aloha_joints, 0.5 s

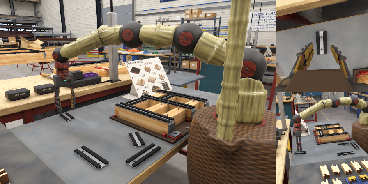R joints -31 65 11 33 0 70 27, 750 440 67, 1 0 -100, 8 -100 0, 63. Torso joints 204. Base. Camera -300 708 436, 78 -56 -27, -58 -81 0
[-0.548, 1.127, 0.193, 0.580, 0.000, 1.224, 0.467, 0.48, 0.204, 0.000, 0.000, 0.000]

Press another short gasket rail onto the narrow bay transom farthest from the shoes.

[-0.549, 1.193, 0.181, 0.543, -0.001, 1.211, 0.477, 0.48, 0.204, 0.000, 0.000, 0.000]
